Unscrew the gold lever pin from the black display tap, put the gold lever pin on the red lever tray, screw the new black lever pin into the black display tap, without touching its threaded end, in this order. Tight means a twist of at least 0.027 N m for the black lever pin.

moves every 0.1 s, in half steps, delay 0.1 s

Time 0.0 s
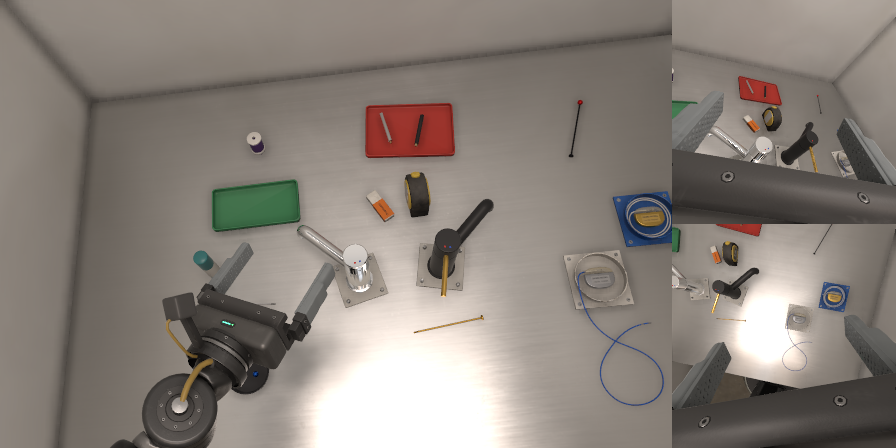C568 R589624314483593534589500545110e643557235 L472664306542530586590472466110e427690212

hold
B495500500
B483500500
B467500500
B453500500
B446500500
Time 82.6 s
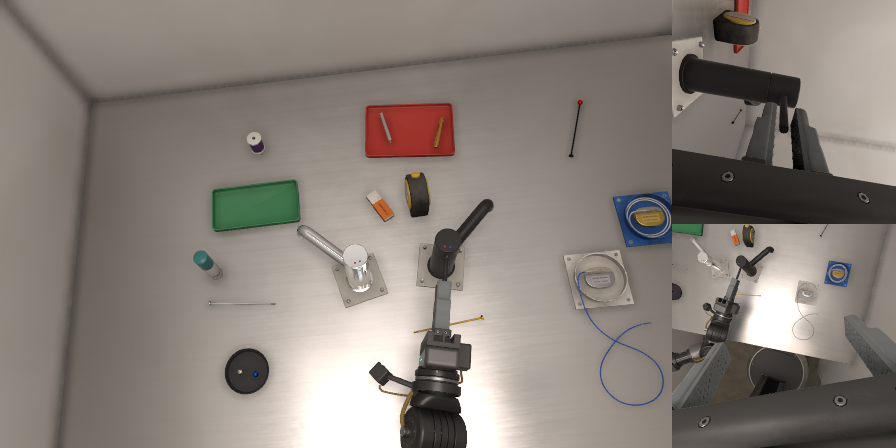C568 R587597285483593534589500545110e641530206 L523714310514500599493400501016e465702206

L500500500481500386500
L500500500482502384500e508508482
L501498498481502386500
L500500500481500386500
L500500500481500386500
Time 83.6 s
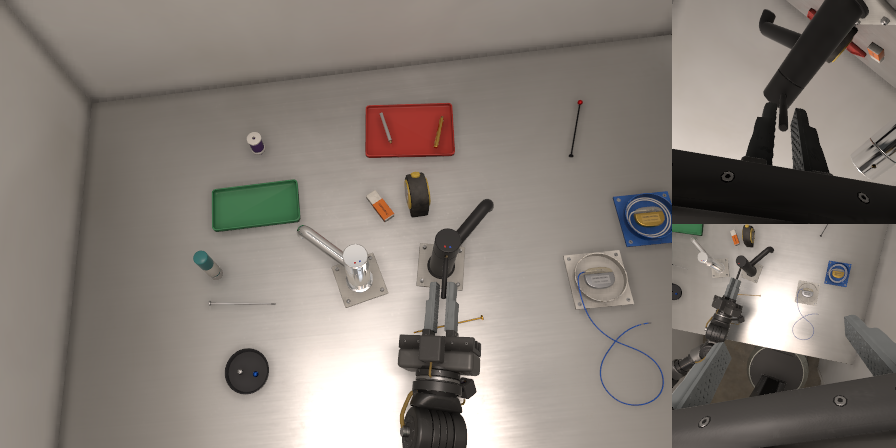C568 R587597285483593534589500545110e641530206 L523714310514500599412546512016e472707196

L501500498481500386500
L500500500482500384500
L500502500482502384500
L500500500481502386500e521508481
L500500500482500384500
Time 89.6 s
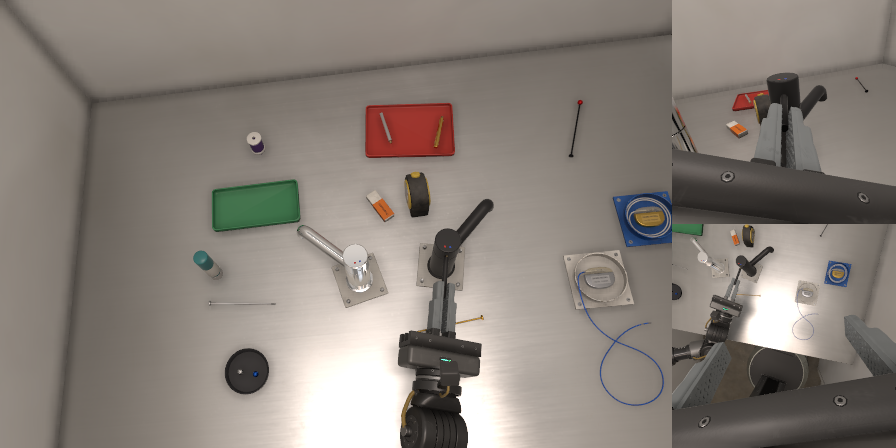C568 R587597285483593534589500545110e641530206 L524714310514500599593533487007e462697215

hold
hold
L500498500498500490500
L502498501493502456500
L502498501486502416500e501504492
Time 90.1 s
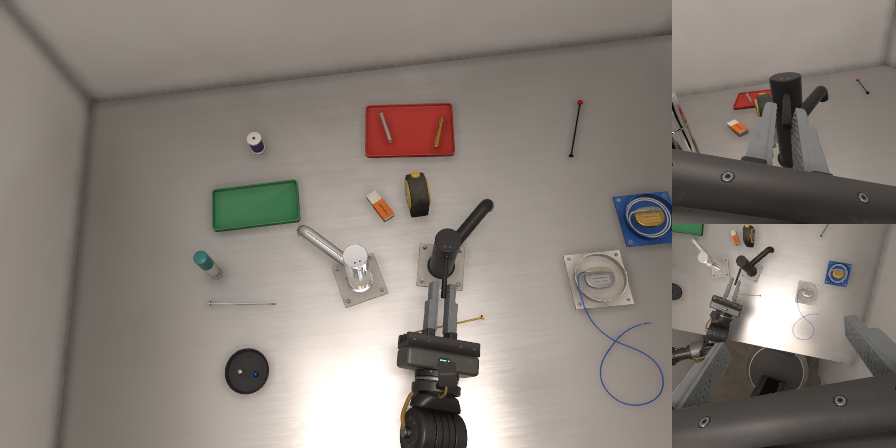C568 R587597285483593534589500545110e641530206 L523714310513500599595528487016e462698215

L503500499483502393500
L501500498482500384500
L501502498481500386500
L500500500481500386500e507508483
L500500500481500386500
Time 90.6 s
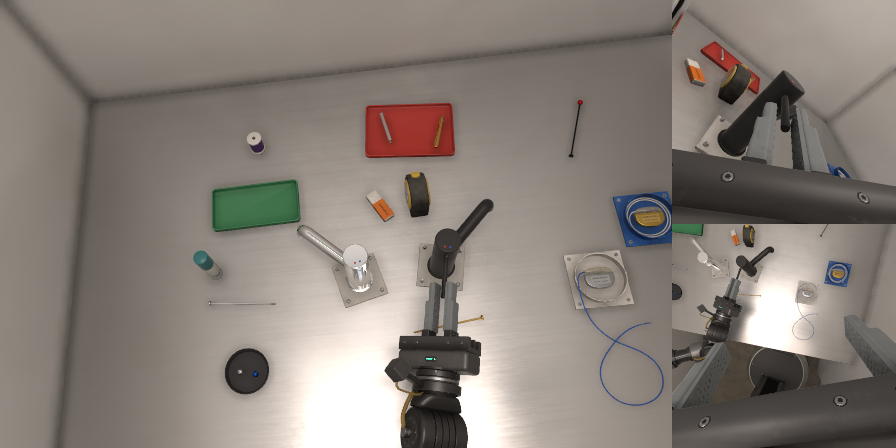C568 R587597285483593534589500545110e641530206 L523714310514500599580441489016e463700211

L500500500482500384500
L500500500482502384500
L500498500481502386500e505508483
L500500500481502386500
L501500498481500386500
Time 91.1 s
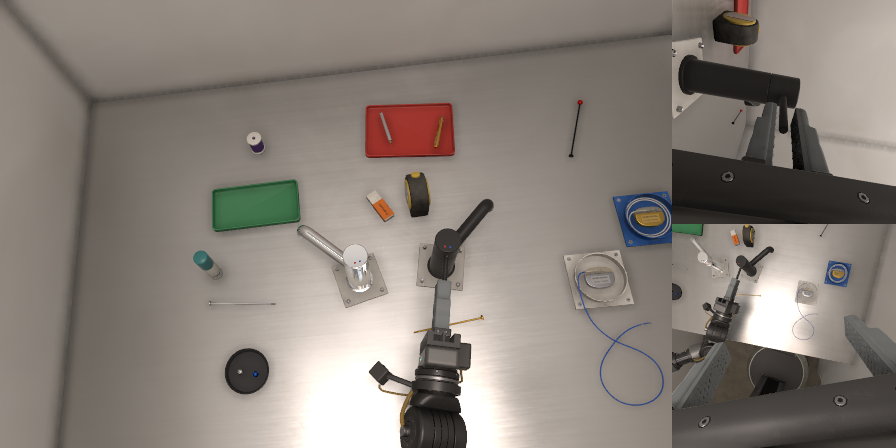C568 R587597285483593534589500545110e641530206 L524714310514500599494400501016e465702206

L500500500482500384500e510510481
L500498500482500384500
L500500500482502384500
L501500498481502386500
L501500498480502383500
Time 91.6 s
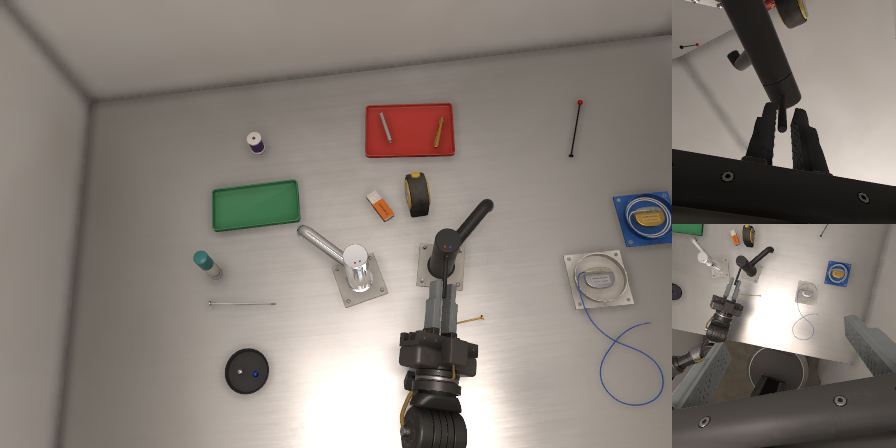C568 R587597285483593534589500545110e641530206 L523714310514499599414450512016e468705201

L500500500479500385500e514508482
L500500500482500384500
L502500501482500384500
L500500500481502386500
L500500500481502386500e514508482
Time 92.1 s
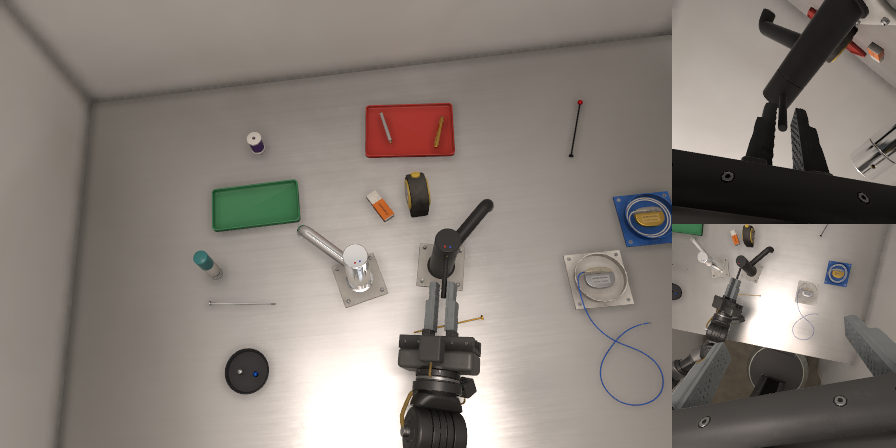C568 R587597285483593534589500545110e641530206 L524714310513500599412546512016e473707196

L500500500481500386500
L501500498481500386500
L501500498481500386500
L500500500483500386500e521508481
L500500500482500384500
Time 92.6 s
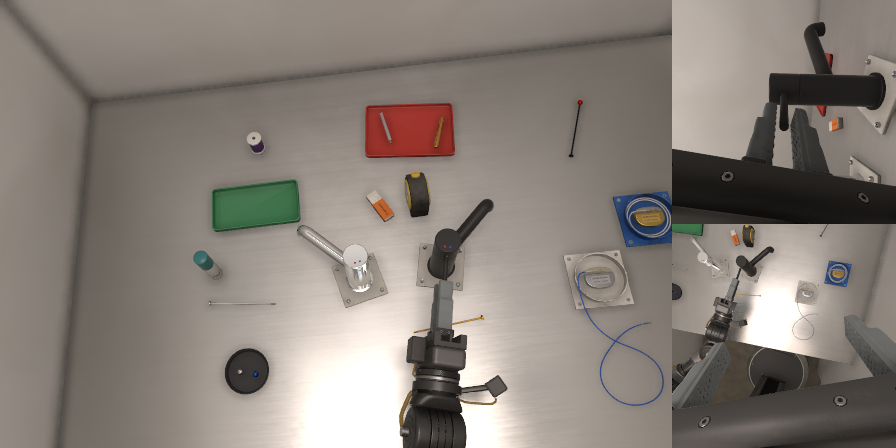C568 R587597285483593534589500545110e641530206 L524714310514500599490600501016e478710191

L500498500482500384500
L500500500482500384500e526510480
L500500500483500391500
L500500500485500407500
L500500500488500425500
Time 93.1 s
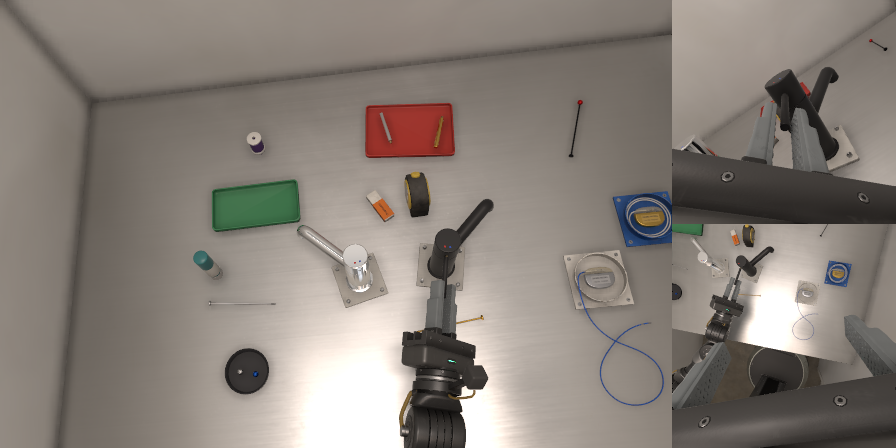C568 R587597285483593534589500545110e641530206 L523714310513500599576564490016e484712186

L500500500490500437500
L500498500492500447500e550510475
L501498498495500465500e552510474
L501500498
hold
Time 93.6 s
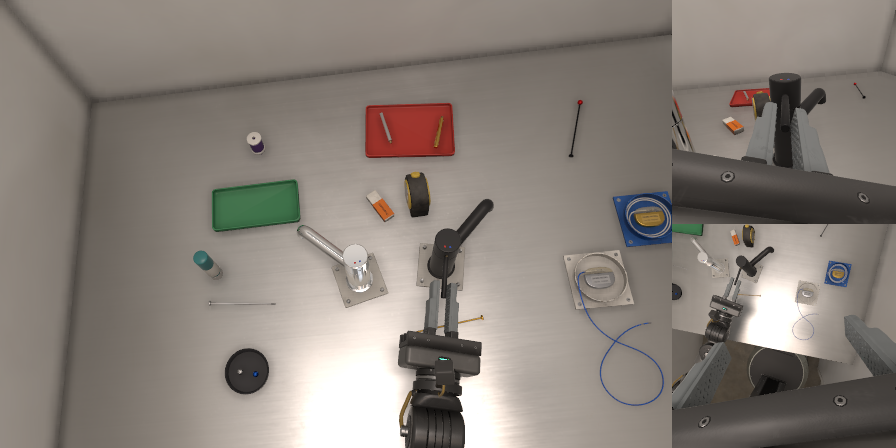C568 R587597285483593534589500545110e641530206 L524714310513500599596525487016e493714182

L500500500500500500484
hold
L500500500
hold
hold
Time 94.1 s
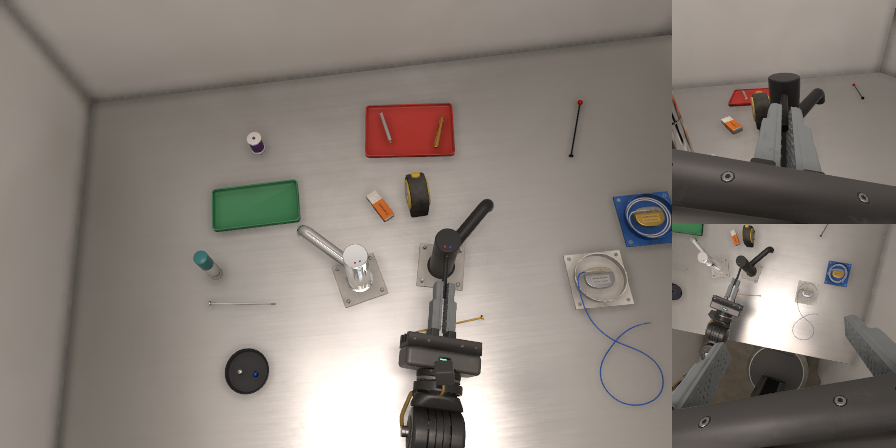C568 R587597285483593534589500545110e641530206 L524714310513500599596525487007e494714182

hold
L498500499502500512500
L498500499508500549500
L498500499515500587500
L498500499519500610500
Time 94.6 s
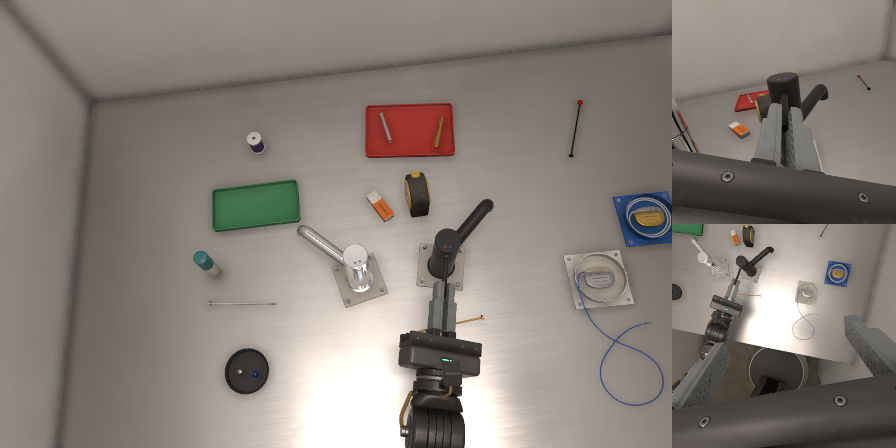C568 R587597285483593534589500545110e641530206 L524714310514500599589544488006e493714182

L498500499519500614500
L498500499518500616500
L498500499518498616500e465492520
L498500499518498616500
L498500499519500614500
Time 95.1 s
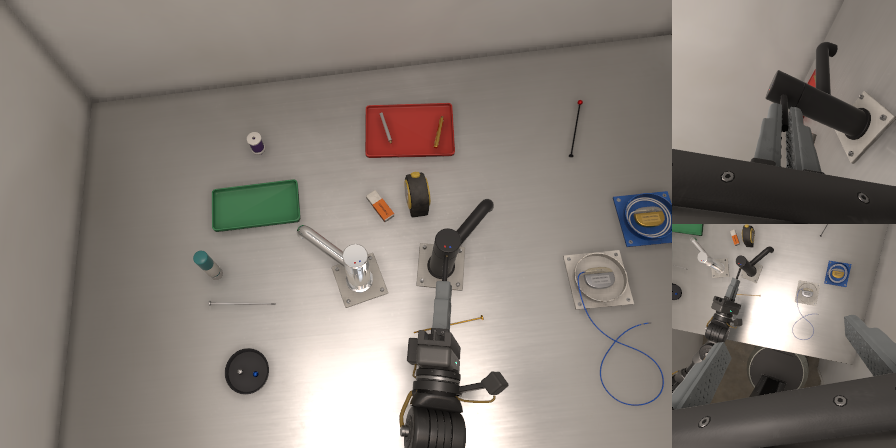C568 R587597285483593534589500545110e641530206 L524714310513500599513599498007e486712185

L498500499519500614500
L498500499519500614500
L498500499518498616500
L498500499519498614500e473488523
L498500499519500614500
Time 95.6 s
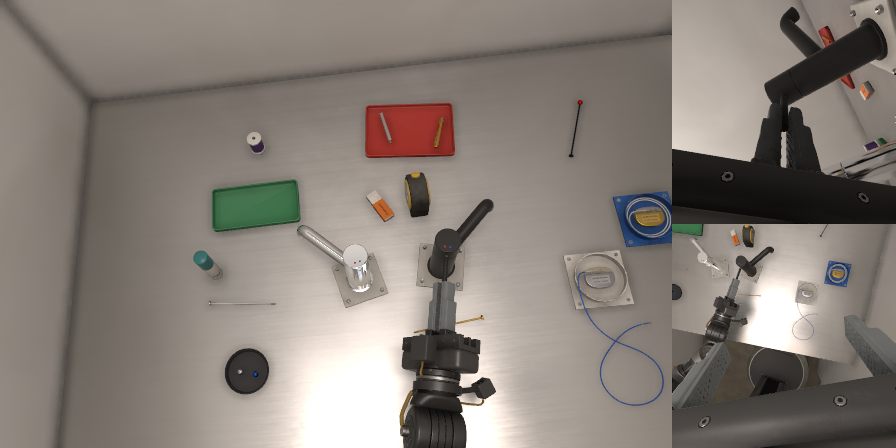C568 R587597285483593534589500545110e641530206 L524714310514500599425565510007e479710190

L497500501519500614500
L498500499518498616500
L498500499518498616500
L497500501519498614500
L497500501519500614500e481488524
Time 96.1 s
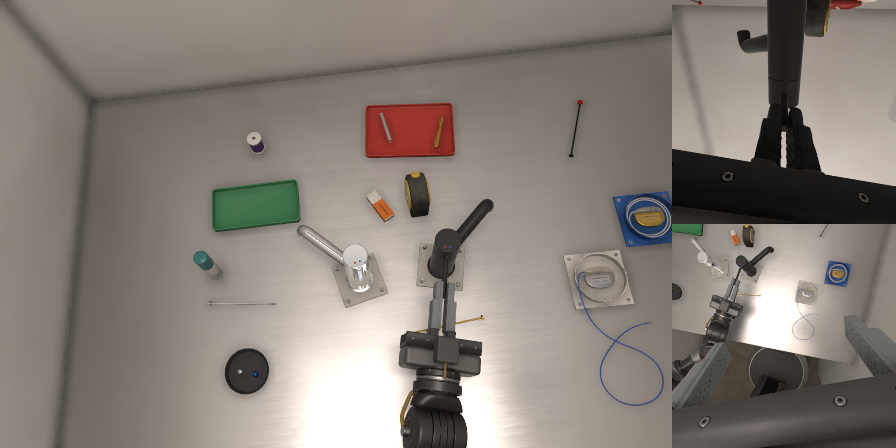C568 R587597285483593534589500545110e641530206 L524714310514500599405471513007e473707195

L497500501519498614500
L497500501519498614500
L497500501517498614500
L497500501519498614500e485490524
L497500501519498614500
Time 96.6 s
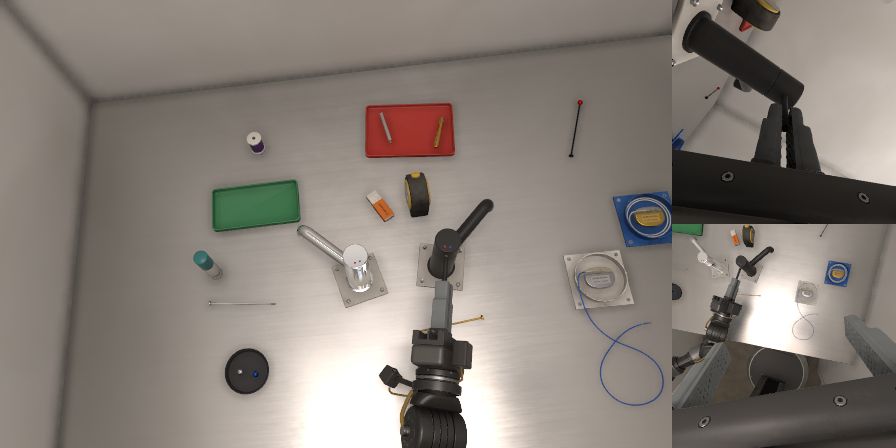C568 R587597285483593534589500545110e641530206 L524714310514500599472404504007e469705200

L497500501519498614500
L497500501519498614500
L497500501519498614500
L497500501521498615500e490488524
L497500501519500614500
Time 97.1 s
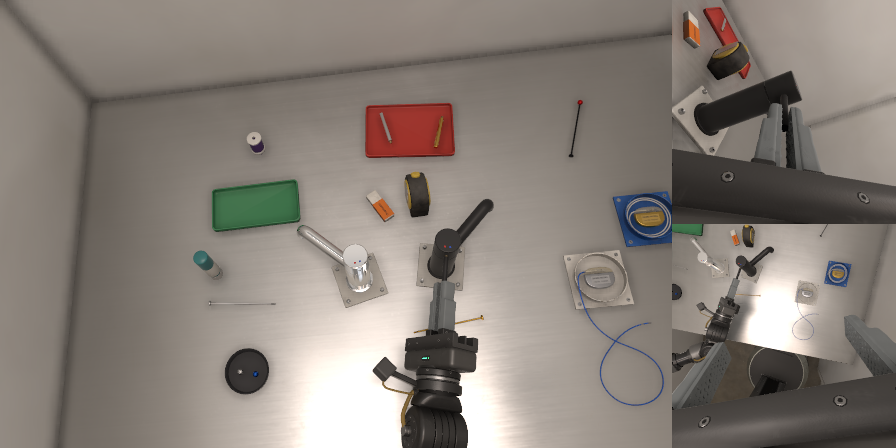C568 R587597285483593534589500545110e641530206 L524714310514500599564424491007e466702205

L497500501519500614500
L497500501520498613500
L498500499516498600500
L497500501513500586500
L498500499513500573500e490482535
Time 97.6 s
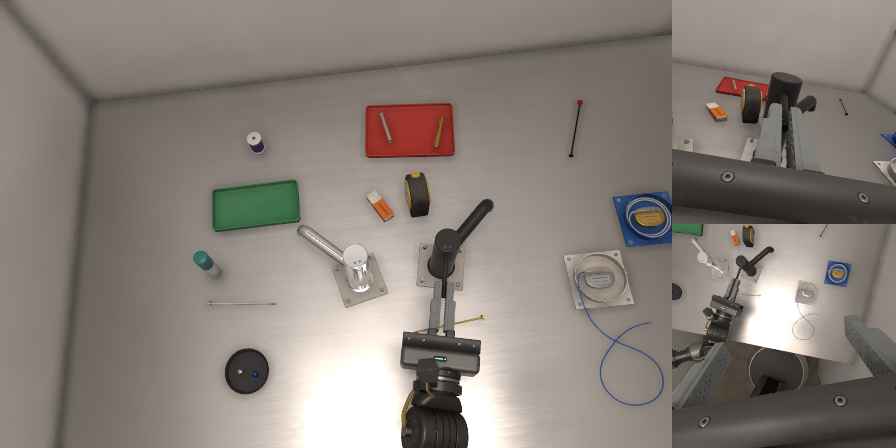C568 R587597285483593534589500545110e641530206 L524714310514500599599507486006e463700210

L498500499508500543500
hold
L498498499499500502500
hold
hold
